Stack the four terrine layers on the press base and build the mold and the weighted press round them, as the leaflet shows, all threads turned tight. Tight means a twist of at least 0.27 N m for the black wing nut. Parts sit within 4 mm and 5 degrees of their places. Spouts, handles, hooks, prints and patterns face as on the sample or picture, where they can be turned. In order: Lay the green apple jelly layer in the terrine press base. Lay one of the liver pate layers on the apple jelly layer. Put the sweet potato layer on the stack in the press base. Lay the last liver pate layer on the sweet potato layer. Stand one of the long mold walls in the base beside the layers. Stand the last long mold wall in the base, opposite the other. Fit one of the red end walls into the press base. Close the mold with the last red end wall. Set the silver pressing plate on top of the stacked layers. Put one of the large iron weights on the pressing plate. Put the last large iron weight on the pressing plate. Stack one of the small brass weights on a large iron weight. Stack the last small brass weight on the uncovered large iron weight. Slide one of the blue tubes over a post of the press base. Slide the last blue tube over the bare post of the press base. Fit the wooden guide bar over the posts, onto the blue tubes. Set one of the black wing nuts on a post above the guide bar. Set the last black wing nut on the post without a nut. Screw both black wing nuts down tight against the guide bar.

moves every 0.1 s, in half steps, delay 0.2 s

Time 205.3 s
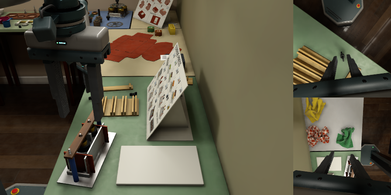C533 R468579357500600500401500517060e393522317 L427682539500600500433500574036e403562603

L498534500
L498524500e500524494
Le494520500
hold
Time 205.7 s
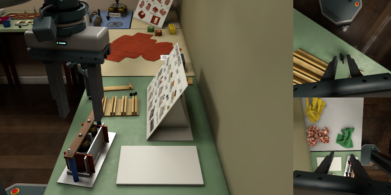C533 R468579357500600500401500517060e393522317 L427687539500600500434500575036e404566601

hold
hold
hold
L498500500500500500477
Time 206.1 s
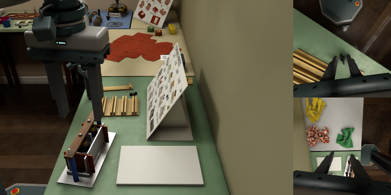C533 R468579357500600500401500517060e393522317 L427687539500600500434500575036e403567602

hold
hold
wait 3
L496476500
L498454494
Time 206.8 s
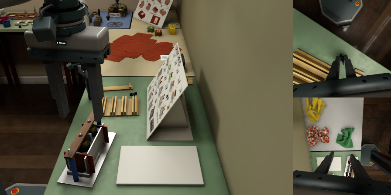C533 R468579357500600500401500517060e393522317 L427687539500600500434500575017e403567602

L501438466500492498500
L504436430500484500500
L507440398500478500500
L510444380500474500500
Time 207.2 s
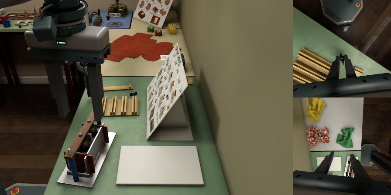C533 R468579357500600500401500517060e393522317 L428678533500600500430500571017e404564602

L510448372500474500500
L510448370500472500500
L506448372500472500500
L506448372500472500500
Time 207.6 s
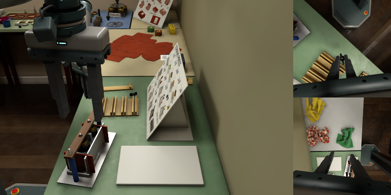C533 R468579357500600500401500517060e393522317 L429670513500600500421500561017e416566589

L506450372500472500500e569502394
L508450372500472500500e565498392
L510452372498472500500e559496386
L508456372498472500500e552496384
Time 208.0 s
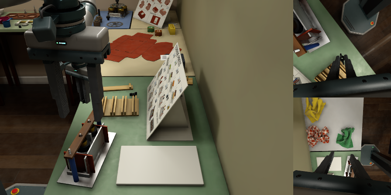C533 R468579357500600500401500517060e393522317 L431661491500600501412500547017e428567571

L508458372498472500500
L508462370498474498500
L508464368498474498500
L508468368500474500500
